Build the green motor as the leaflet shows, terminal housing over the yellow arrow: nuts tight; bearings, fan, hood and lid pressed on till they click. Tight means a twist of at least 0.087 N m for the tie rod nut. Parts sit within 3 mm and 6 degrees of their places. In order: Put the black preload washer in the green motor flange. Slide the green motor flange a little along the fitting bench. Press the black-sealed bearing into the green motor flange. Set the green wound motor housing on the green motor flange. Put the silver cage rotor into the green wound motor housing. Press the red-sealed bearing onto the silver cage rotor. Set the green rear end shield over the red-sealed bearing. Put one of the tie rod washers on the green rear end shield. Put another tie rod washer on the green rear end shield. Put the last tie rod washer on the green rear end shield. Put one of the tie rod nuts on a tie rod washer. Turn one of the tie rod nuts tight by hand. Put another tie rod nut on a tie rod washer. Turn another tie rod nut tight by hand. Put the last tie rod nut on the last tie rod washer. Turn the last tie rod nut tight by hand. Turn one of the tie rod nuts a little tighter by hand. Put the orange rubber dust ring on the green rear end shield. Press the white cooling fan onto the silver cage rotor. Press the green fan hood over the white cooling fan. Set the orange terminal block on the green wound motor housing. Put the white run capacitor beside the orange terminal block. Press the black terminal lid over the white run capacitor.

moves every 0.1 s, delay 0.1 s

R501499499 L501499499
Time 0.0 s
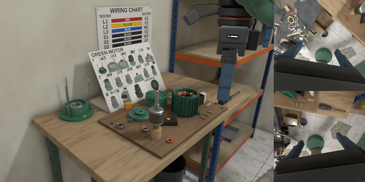C522 R632543487500600500538500593110e728541549 L544543361500600500538500592110e598539259

L501499500
L502499501501500500500
L503499503502499500500
L504499504504498499500e498502503
L505499507506497498500e499501501
L507499508507496498500
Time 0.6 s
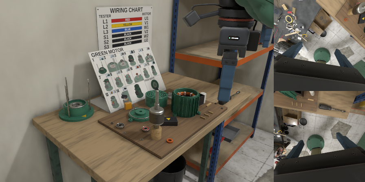C522 R632543486500600500538500593110e728541549 L544543362501600504536496593110e598540258

Re494503498 L508500510508495497500e500502500
R501498500 L510499512510494496500e501501498
L511497514512494495500e501501497
L514496517513493494500e501502496
L515495518514491492500e501503496
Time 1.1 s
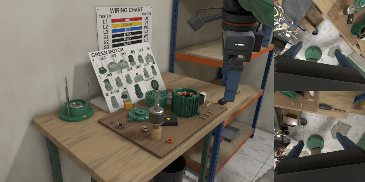C522 R632543487500600500538500593110e728541549 L549544369507598521526478594110e600540255

L516493519515490490500e502503494
Re495502499 L517490520516488488500e503502493
L519487521517487487500e503503492
Re494505498 L520484521518486484500e504505491
L520479520519485482500e504503490
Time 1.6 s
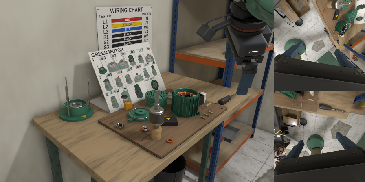C522 R632543487500600500538500593110e728540549 L557540379517586548501451587110e602539249

L520476519518484479500e505503489
L519472519519484476500e505503489
L517468517519483473500e505503489
L514465514518482471500e506504488
L511462510518482468500e507503487
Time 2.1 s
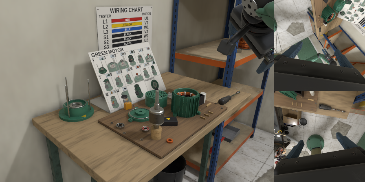C522 R632543486500600500538500593110e728541549 L566527389528556578454436562110e606539242

L506459507518482464500e507504486
L501458503518482461500e508504486
L495458500518482459500e508504486
L490461495517482458500e509504486
L484463490517482455500e509504485
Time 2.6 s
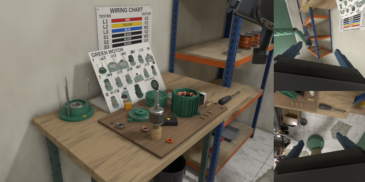C522 R632543486500600500538500593110e728541549 L566507391521511597407471524110e612539233

Re494503498 L478468485517483454500e510504486
L472474481517484452500e509504486
L468481477518484450500e510504486
L465489473518484450500
L464499470517485450500
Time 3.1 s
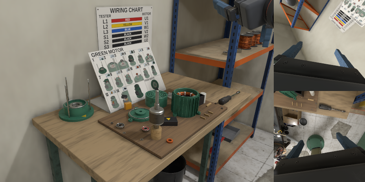C522 R632543486500600500538500593110e728541549 L553494382486478597413549499110e619539223

L463509467517485450500
L466518465517484451500
L469527463517484451500
L474535462517483452500
L479543461516482452500
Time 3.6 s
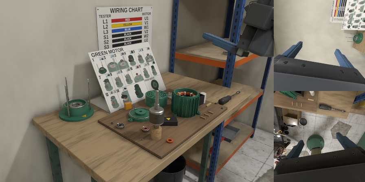C522 R632543486500600500538500593110e728541549 L535503364442484580483598508110e627539214

L486550461516481453500
Re495502499 L493554460515481454500e511501489
L502557461513480457500e510500490
L510557461511479458500e510499490
L518558463510479459500e509500491
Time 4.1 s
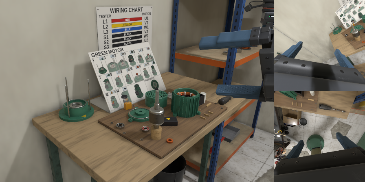C522 R632543486500600500538500593110e728541548 L530531343420523556551576540110e635540206

Re496502500 L524556465508479462500e509500492
L530555465507479463500e509502493
L535549467505480466500e508502494
L539545468503480467500e507501494
L543540471501481470500e505500495
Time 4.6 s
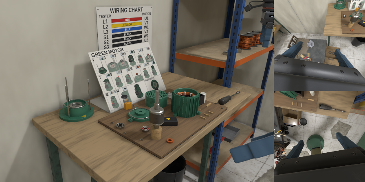C522 R631543486500600500538500593110e728541549 L544559325434567534565528571110e644540199

L544534473499482472500e504501496
L545530473498483473500e504501496
L544525475497484475500e504501497
L542520477497485478500e503501497
L540516480496487480500e502501498
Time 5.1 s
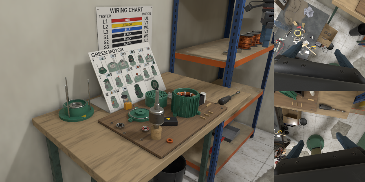C522 R632543486500600500538500593110e728540549 L566576311464592516546503589110e650540195

L538512482496489482500e502501499
L534509484495490485500e501501499
L530506486495491487500
L526504489496493488500
L522503491497494490500
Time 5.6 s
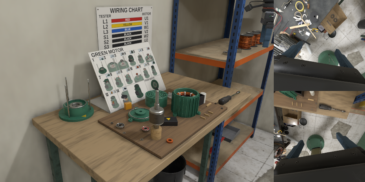C522 R632543486500600500538500593110e728540549 L583582302489599505528499596110e654540192

L519502492497495492500
L515500494497497495500
L510499496498498497500
L505499498499499498500
hold
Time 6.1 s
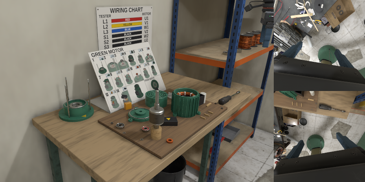C522 R632543486500600500538500593110e728540549 L591583299499600500521500598110e656540191

L501498501
hold
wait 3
L502497501
L503497501
hold
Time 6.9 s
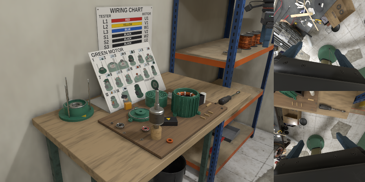C522 R632543486500600500538500593110e728540549 L591583299500600500521500598110e656540191

hold
L501498500
B501500497
B505502490
B511504480
B516505469
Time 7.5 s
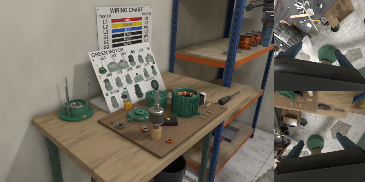C522 R633542489500600500540500592110e729540549 L589583302500600500523500597110e653540192

B521506460
B526508450
B531509441
B534509434
B538510428
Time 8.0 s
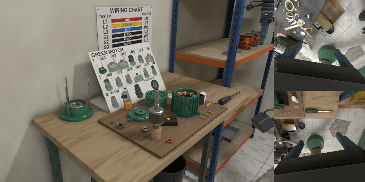C522 R643543511500600500555500584110e747541554 L568583334500600500539500592110e617540213

B541511423
B542511420
B544511416
B543511418
B542511419
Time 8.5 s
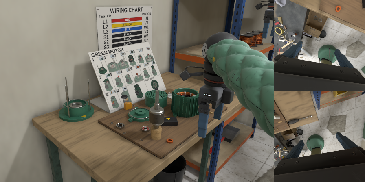C522 R669543543500600500576500565110e781541555 L548583394500600500563500577110e562540263

B542511419
B540511423
B537510429
B533509436
B530508443
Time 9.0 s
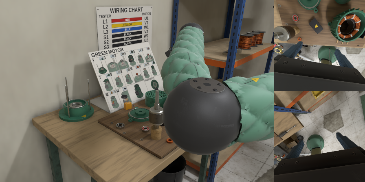C522 R702543565500600500590500543110e813541547 L546583454500600500582500558110e523540325

B526507450
B521506460
B515505470
B509503482
B504501492
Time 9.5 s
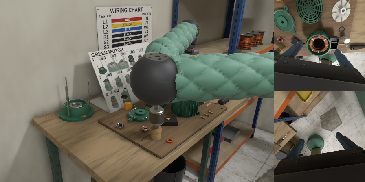C522 R722543574500600500596500529110e831540538 L551583487500600500589500545110e509540366

hold
hold
hold
L501499501
hold
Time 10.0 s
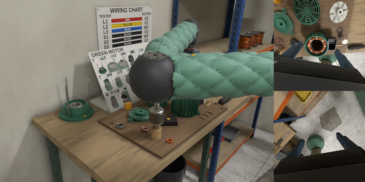C522 R724543574500600500596500528110e832540538 L552583488500600500590500544110e508540370

hold
hold
L504494504
L509491511500500500475
L516499523500499500500
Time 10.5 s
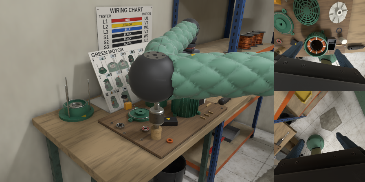C522 R723543574500600500596500528110e832540538 L552582490500600500590500544110e508540371

L523510533500499500460
L527519539500499500460
L526523538500499501473
L522533531
L516541522501500500491
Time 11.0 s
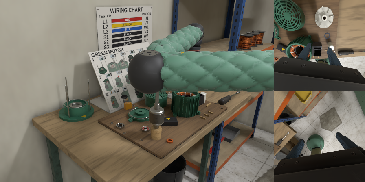C522 R723543574500600500596500528110e832540538 L563590507500600499589501546055e507544393

L512546516e502513524
L511545514501499500500
L507535509
L504526505
L502512501
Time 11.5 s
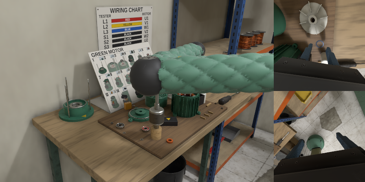C522 R723543574500600500596500528110e832540538 L568612515500600500588500547046e508550404

L501504499
hold
hold
L501505499
L501511500500501500500
